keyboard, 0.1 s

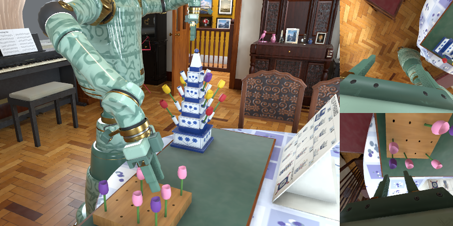R -28 381 577, 34 94 -4, 15 -1 99, 39. L 126 146 1588, 0 100 0, -15 0 -99, 110. Base. Camera 568, 0 34 94, 100 -1 0

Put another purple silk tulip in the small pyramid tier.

R> d1 f7 s1
